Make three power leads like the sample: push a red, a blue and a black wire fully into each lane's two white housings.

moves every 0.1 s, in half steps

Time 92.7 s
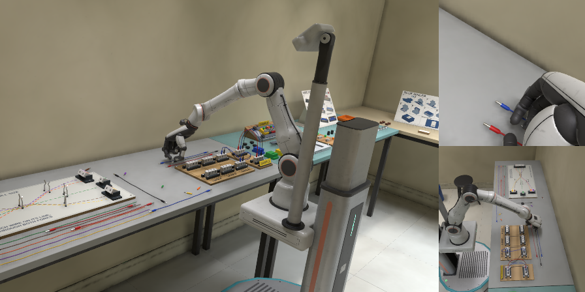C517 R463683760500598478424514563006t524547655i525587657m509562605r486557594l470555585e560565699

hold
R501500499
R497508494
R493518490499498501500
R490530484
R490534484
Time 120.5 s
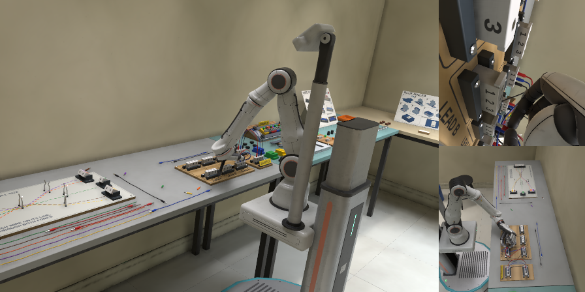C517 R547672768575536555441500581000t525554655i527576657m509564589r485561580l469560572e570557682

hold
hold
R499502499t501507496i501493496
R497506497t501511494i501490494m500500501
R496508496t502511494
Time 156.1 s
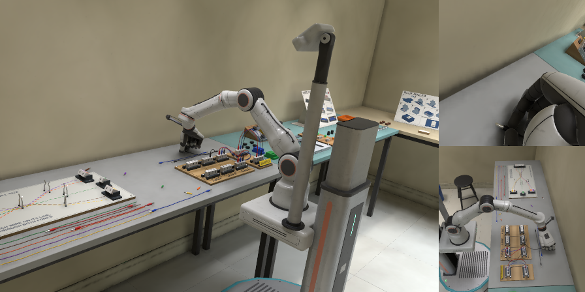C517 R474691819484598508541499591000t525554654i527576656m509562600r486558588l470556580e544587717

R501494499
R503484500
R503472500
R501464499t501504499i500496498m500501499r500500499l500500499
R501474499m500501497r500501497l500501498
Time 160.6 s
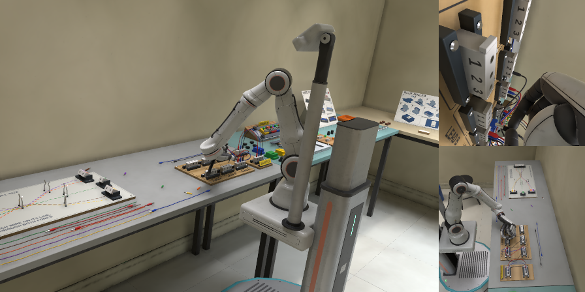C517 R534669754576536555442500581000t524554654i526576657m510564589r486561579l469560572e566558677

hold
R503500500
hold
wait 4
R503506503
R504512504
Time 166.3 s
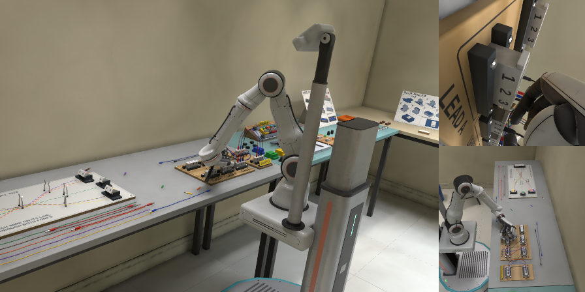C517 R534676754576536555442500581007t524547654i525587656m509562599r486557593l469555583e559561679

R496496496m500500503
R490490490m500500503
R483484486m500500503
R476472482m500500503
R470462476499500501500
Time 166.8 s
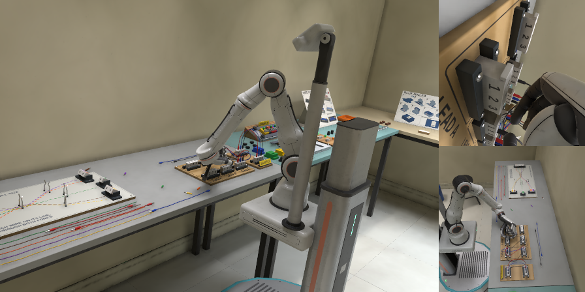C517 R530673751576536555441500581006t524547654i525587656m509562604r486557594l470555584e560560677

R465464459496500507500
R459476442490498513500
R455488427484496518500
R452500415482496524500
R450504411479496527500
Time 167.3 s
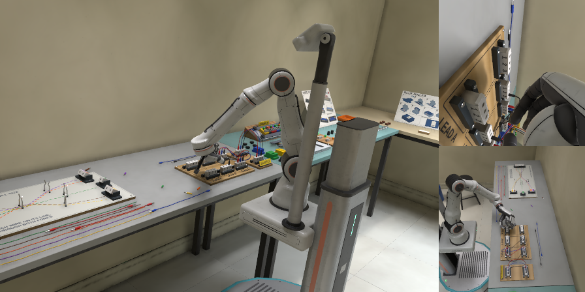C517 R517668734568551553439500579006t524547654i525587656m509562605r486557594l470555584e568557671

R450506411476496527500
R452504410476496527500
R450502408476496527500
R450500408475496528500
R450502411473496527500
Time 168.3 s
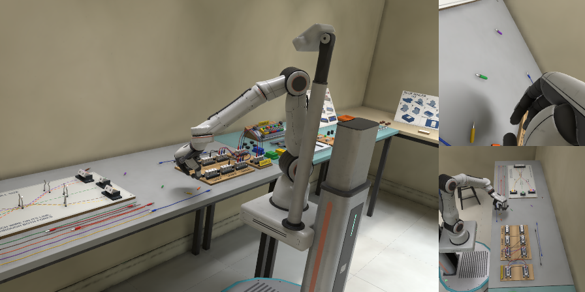C517 R487672683529592528431500573006t525547654i525587656m509562605r486557594l470555584e579554665

R450502411473494527500
R450504411472496526500
R450504411472496526500
R452506415473494524500
R455510418475494523500
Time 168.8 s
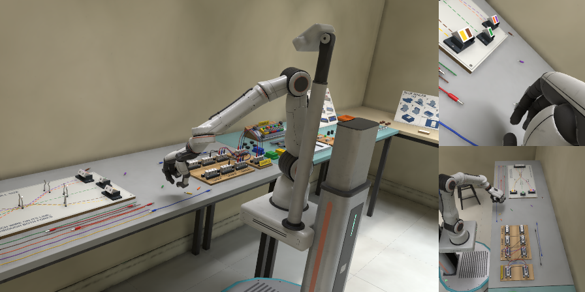C517 R472674658506600507428500569006t525547654i525587656m509562605r486557594l470555584e578554663

R459518425476496521500
R463524435477496520500
R467530445480496517500
R472530449483496514500
R477524460487498510500
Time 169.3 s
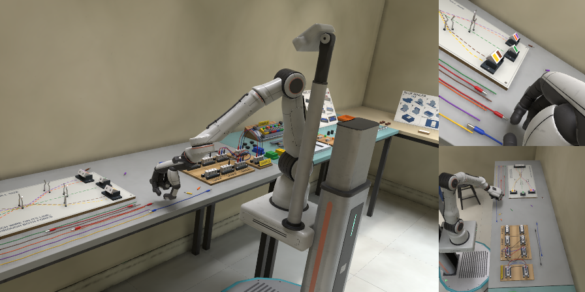C517 R461680640491599490425500566006t525547654i525587656m509562605r486557594l470555584e572556660

R486516475
R493508487497500503500
hold
hold
hold
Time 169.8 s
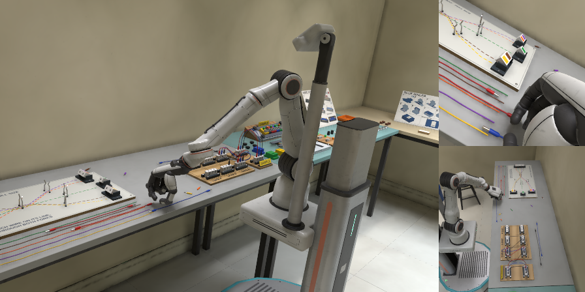C517 R459683636489598487425500566006t525547654i525587656m509562605r486557594l470555584e570557658

hold
R497510497
R493522493
R490534487500502500500
R490536487
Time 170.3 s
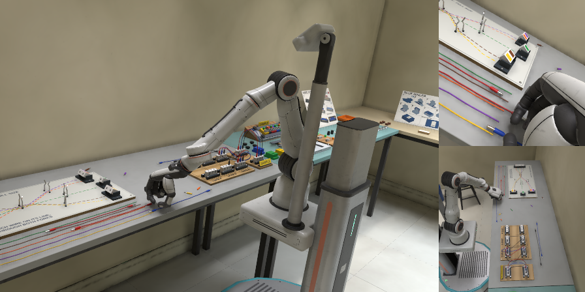C517 R457687634489598487425500566006t525547654i525587656m509562605r486557594l470555584e566559656

R493528490
R497516497
hold
hold
Rt500502500i500498500
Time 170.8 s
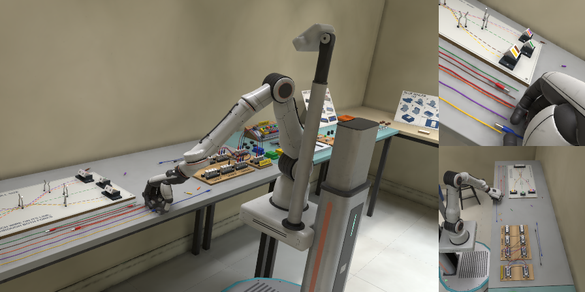C517 R456691633488598487425500566006t525547654i525587656m509562605r486557594l470555584e562560654

Rt500504500i500496500
R500500500
Rt500503501i501496501
Rt500502501i501496501
R503500500t500502500i501496500
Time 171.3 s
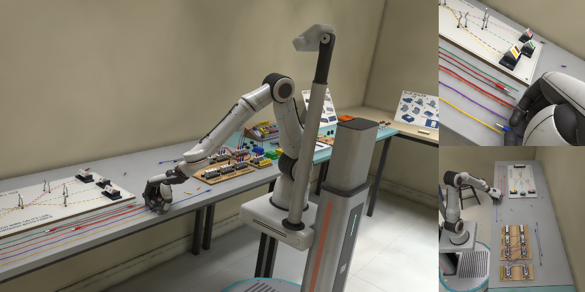C517 R456691633488598487425500566000t525551655i526581657m509562605r486557594l470555584e562561654

Rt500503500i500495500
Rt500503500i500495500
Rt500503500i500495500
Rt500501499i500498499r500500499
Rt500502498i500498498m500500498r500500497l500501498
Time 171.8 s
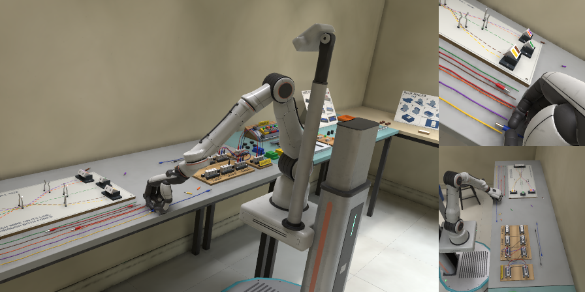C517 R456691633488598487425500566000t525554655i526577657m509562605r486557594l470555584e562560654

Rt500504498i501496498m500500496r500500496l500501497
Rm500500496
Rm500500497r500501497l501500498
hold
hold
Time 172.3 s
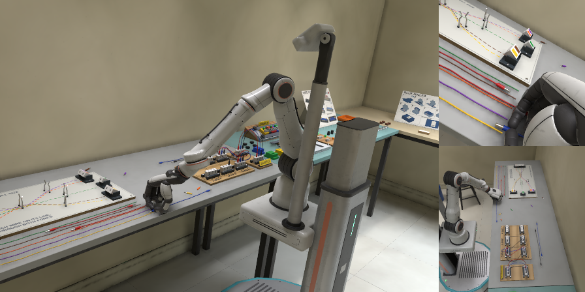C517 R456691633488598487425500566000t524554654i527577657m509562601r486558589l470556581e562561654

R501498501
R501492501
R501484501
R501472501m500500499l500500499
R500464500t501505499i501496498m500500498r500500499l500501499
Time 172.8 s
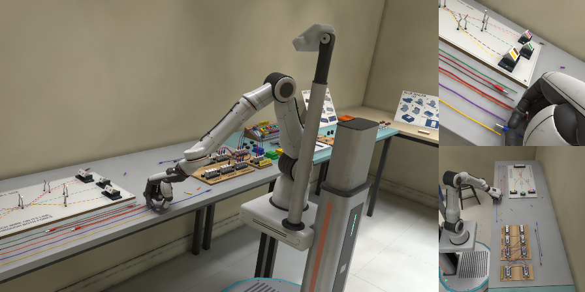C517 R456688633488598487425500566000t524554654i527576657m509562600r486558589l470556580e564560655

R500476500t501505498i501495497m500500497r500500498l500501498
Rt501506498i501494497m500500497r500501497
R501498501t501507497m500500496r499501496l500501497
Rt501506497m500500496r499501496l501501497
R503496503m500500496r500501496l501501497
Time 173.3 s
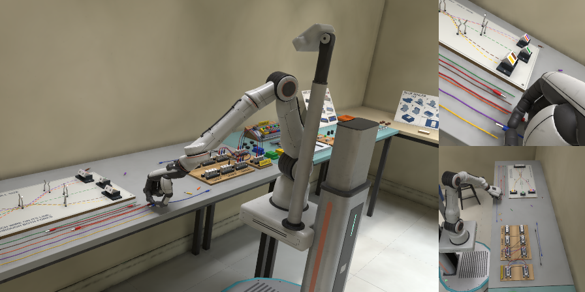C517 R456685633488598487425500566000t525555655i527576657m509562595r486559584l469558577e565559656

R506486506m500500496r500501496l501501497
R510468510m500501496l500501497
R516440518501500499500
R521418524504500496500m500501498r499502498
R524404527508498494500
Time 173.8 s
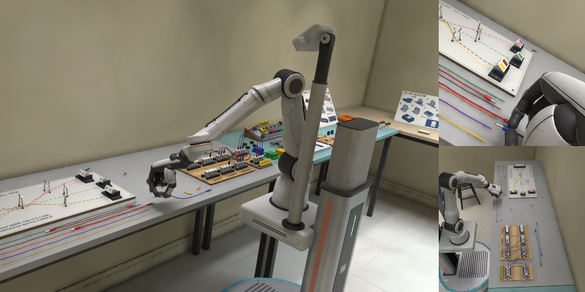C517 R459674636489599488425500566000t525555655i527576657m509563590r486560580l469559573e574556660

R524400527513496490500t501508496i501492496
R524398530513496487500t501509496i501491495
R526398531514496486500t501510495i501490494
R528400534516496487500t502511495i502489494
R531404534516498487500t502513494i502488493
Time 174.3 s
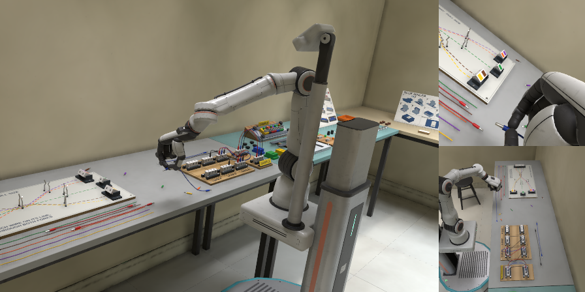C517 R466647645499600500423499564000t524555655i526576657m509564589r485561580l469559573e587553666

R533404538516498487500
R533404538517496486500
R534404540517496486500
R534404540516496487500
R533404538514498486500
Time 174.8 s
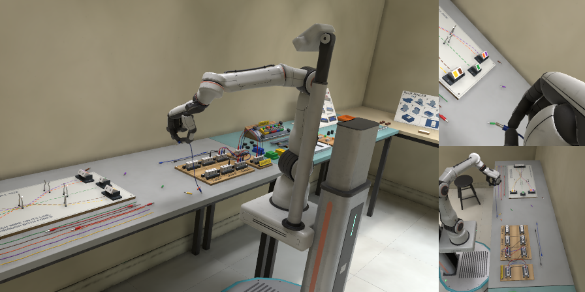C517 R476622655509599513421499561000t524555655i526576657m509564589r485561580l469559573e595552669

R533406538517498486500
R528414542517496486500
R523424551516496487500
R510446569516498487500
R497472585518498487500
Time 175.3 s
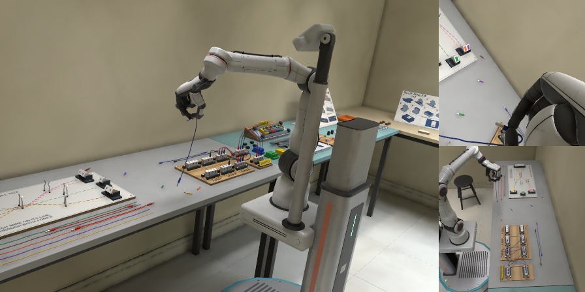C517 R483601669519595526419500559000t524555655i526576657m509564589r485561580l469559573e597552670

R487494598518496487500
R483502605517496489500
R482504609517498489500
R480504608518496490500
R479504606518496490500
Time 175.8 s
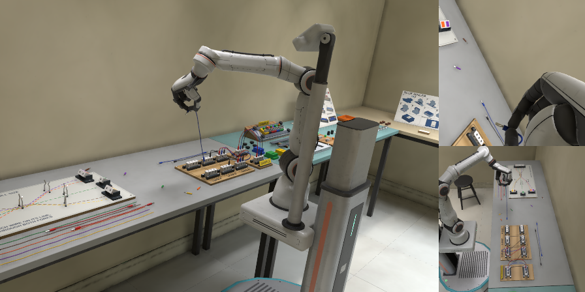C517 R479601696528587540417501556000t524555655i526576657m509564589r485561580l469559573e593552669

R482506606517496491500
R480506608518496493500
R483506608520496491500
R482506606520496491500
R482506606518496493500
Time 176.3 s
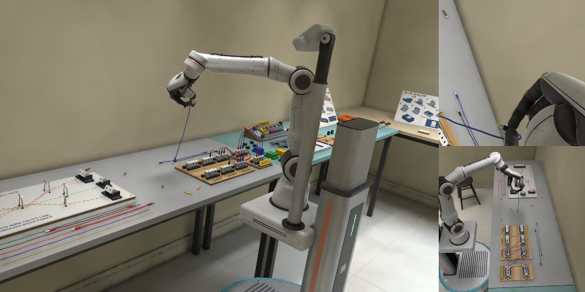C517 R474602725535577553416501554000t524555655i526576657m509564589r485561580l469559573e585553670

R480506608518494493500
R482506609518494493500
R482506606518496493500
R483506605518496493500
R482506606520494491500
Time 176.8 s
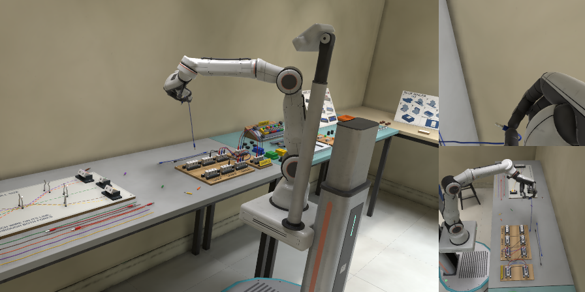C517 R469603754539565565414501552000t524555655i526576657m509564589r485561580l469559573e575555674

R482506609520494491500
R483508608518494493500
R485506603518494493500
R486504596517494494500
R485504586514496494500
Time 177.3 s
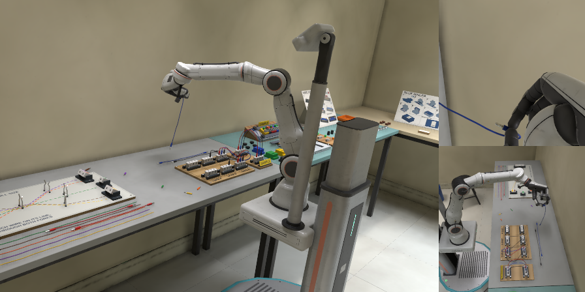C517 R465605783542552575413501549000t524555655i526576657m509564589r485561580l469559573e564559682

R489502574510496496500
R492502557
R497498534504498501500
hold
Rt502510495i502489494
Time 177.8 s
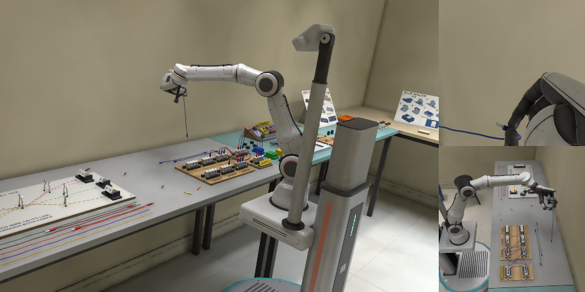C517 R463605795542547577412501548000t524555655i526576657m509564589r485561580l469559573e559563687

Rt501507497i501493496m500501499l500500499
Rt501505497i501494497
hold
R503500503l501500500
R499504516m500500501
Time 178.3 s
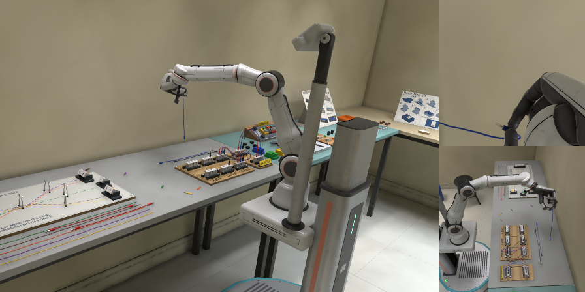C517 R463605795542547578412500547000t524555655i526576657m509565588r485561579l468559572e559562687

R493512530501498501500
R497534528
R503558514t501507497i501493496
R506574503i501494497
R508582497
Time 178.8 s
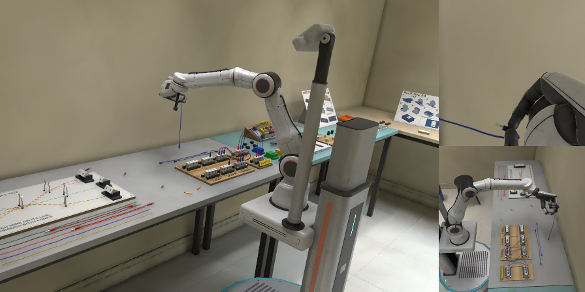C517 R461617800541547578412499547000t525555655i526576657m510564589r485561579l468559572e556565690

R513584496
R516582493500502500500t501508496i501492496
R528574486501508499500t502509496i502491495
R544562476503512497500t502510495i502490494
R561548465503518497500t502512494i502489493
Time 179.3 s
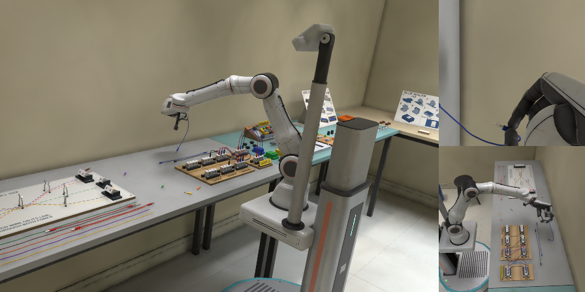C517 R468638797545545577414499551000t525555655i526576657m509565589r485561579l468559572e554566690

R572540459504524496500t502513494i503488493
R579536457506526494500
R582538457504526493500i502488493
R583536456504528493500
R582536457503530494500
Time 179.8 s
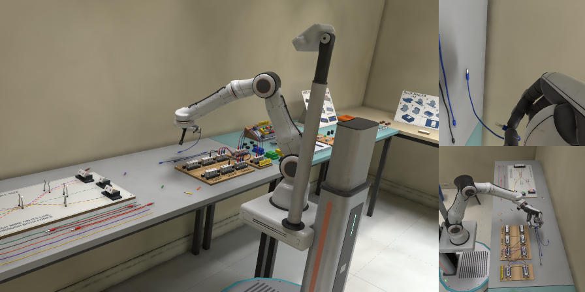C517 R489648785562540567427499568000t525555655i526576657m510565589r485561579l468559572e556564686

R578538459503528494500
R569538462504524496500
R552542470504518496500
R535546479501512496500
R524550484
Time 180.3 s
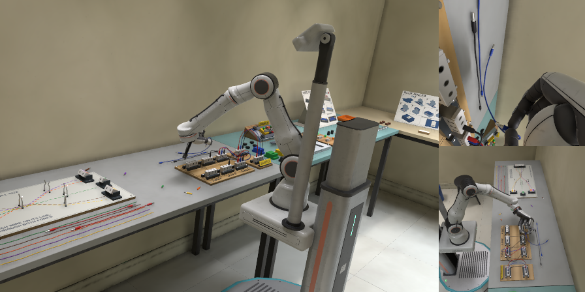C517 R505660776574536557440499580000t525555655i526576657m510565589r485561579l468559572e553565686

R516548487499504499500
R508536491
R507524496t502511494i502489493
Ri502488493
R504502499t502508495i502491495m500500499
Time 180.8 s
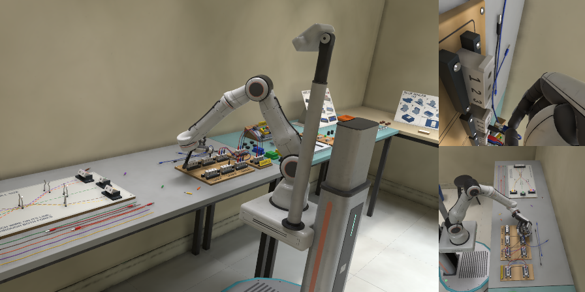C517 R507669774575536555441500581000t525555655i526576657m510565589r485561579l468559572e549568687

Rt501505497i501494497
hold
hold
hold
hold
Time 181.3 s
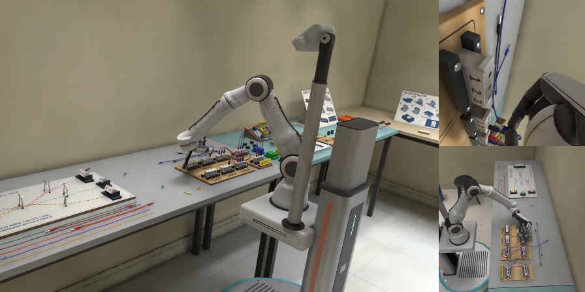C517 R507669774575536555441500581000t525554655i526576657m510565588r485561579l468559572e549568687

hold
hold
hold
hold
hold
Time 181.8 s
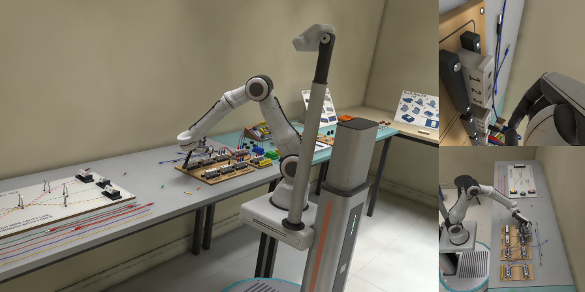C517 R507669774575536555441500581000t525554655i526576657m510565588r485561579l468559572e549568687

hold
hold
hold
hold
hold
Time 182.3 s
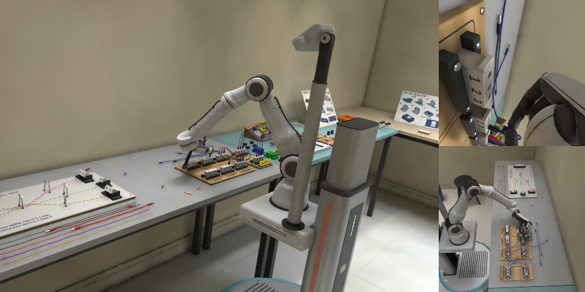C517 R507669774575536555441500581000t525554655i526576657m510565588r485561579l468559572e549568687

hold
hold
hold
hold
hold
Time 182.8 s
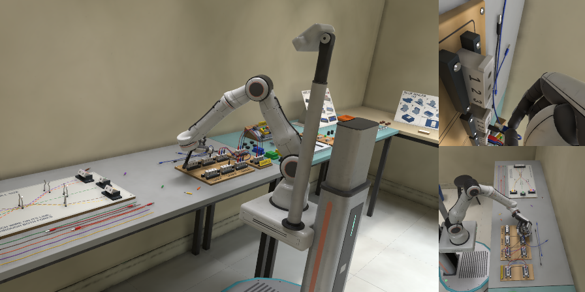C517 R507669774575536555441500581000t525554655i526576657m510565588r485561579l468559572e549568687

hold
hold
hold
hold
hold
